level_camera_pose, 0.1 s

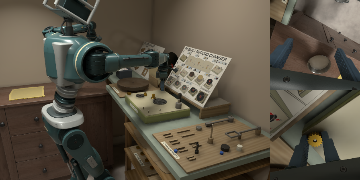R 189 511 1420, 1 100 1, -3 1 -100, 26. L -295 331 1560, 0 100 0, -80 0 -60, 80. Base. Camera 583, 0 35 94, 100 -1 0
R547628605501600501497501400026 L426583640500600500420500440080 B500500500

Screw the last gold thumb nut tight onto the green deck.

R547628605500600500453500412021
